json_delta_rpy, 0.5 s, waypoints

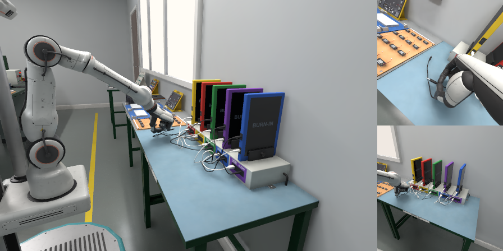R 594 178 35, -2 26 -96, 99 12 1, 0, tips 25 55 155, 27 73 157, 9 64 89, -14 61 80, -32 60 72. Base. Camera 174 -911 452, 47 83 -30, 88 -48 2

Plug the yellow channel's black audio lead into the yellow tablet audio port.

{"arm": {"position": {"x": 3.1, "y": -1.9, "z": 7.2}, "rotation": {"roll": -0.1, "pitch": 0.1, "yaw": -4.9}, "thumb": {"thumb_x": 1.0, "thumb_y": 6.0, "thumb_z": -3.0}, "index": {"index_x": 1.0, "index_y": -6.0, "index_z": -3.0}, "middle": {"middle_x": 0.0, "middle_y": 0.0, "middle_z": -1.0}, "ring": {"ring_x": -0.3, "ring_y": 0.2, "ring_z": 0.0}, "little": {"little_x": 0.3, "little_y": 0.3, "little_z": -0.4}}, "base": {"forward": 0.0, "left": -0.1, "turn_left": 0.0}}
